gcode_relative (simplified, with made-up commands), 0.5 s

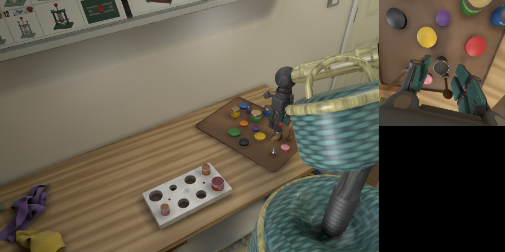R 692 -316 91, 0 0 -100, 30 -95 0, 54. Camera -194 346 949, 75 -21 -63, -32 -94 -7

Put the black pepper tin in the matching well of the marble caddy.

G91 G1 X-2.3 Y0.7 Z-35.2
